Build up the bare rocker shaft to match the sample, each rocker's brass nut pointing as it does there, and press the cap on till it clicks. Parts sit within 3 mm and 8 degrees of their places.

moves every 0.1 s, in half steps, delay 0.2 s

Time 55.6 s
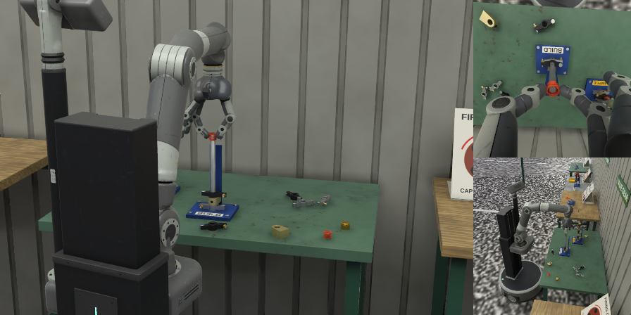C515 R487614763500600501402500521018t500479675i530594676m500521678r470594677e468549666

R498542491539500492500
R499546493540500493500
R499548493540500493500
R499548493540498491500
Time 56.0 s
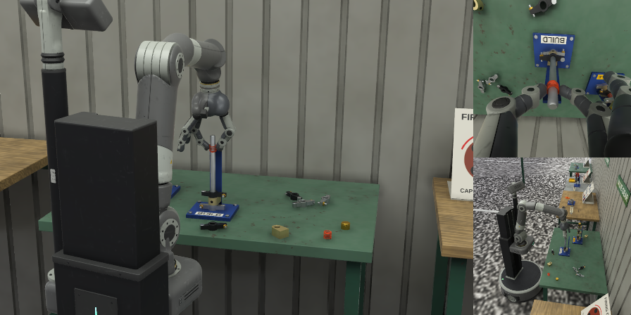C515 R487623763505597522402500521018t500479675i530594676m500521678r470594677e462546654

R497546494540498491500
R499550493537500493500
R500560494523500495500
R500570497
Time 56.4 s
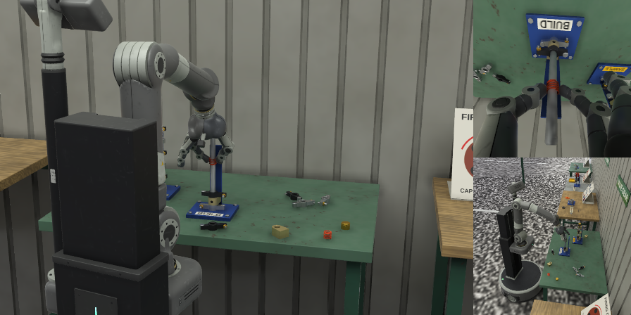C515 R487635762511585552402500521018t500479676i530594676m500521678r470594677e451544637

R499576499
R499572499
R499550499
R499524499
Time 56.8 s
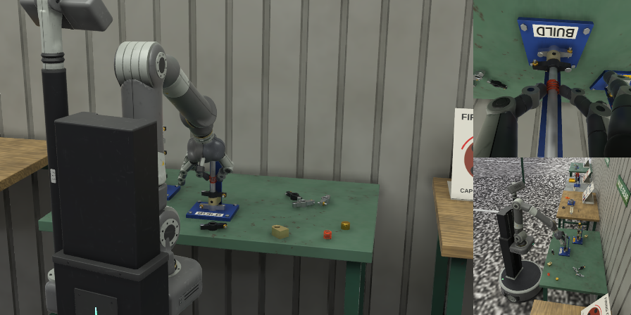C515 R487649762512583555402500521018t500479676i530594676m500521678r470594677e453544640

hold
hold
hold
R499502499t500504499m500494498
R499504499t500501500m500499500
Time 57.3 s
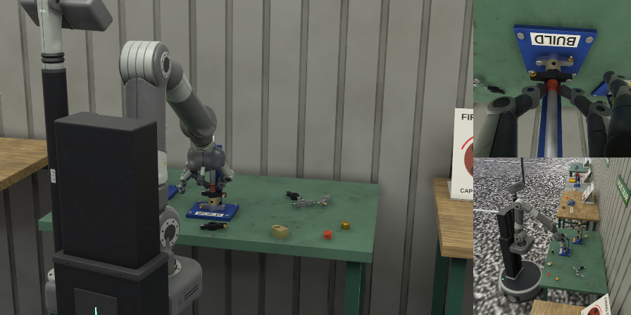C515 R487653762512583555402500521018t500479676i530594676m500521678r470594677e455544643

Rt500499500m500502500
Rt500497500m500503500
Rt500496500m500504500
Rt500490500i500509496m500507500r500509496
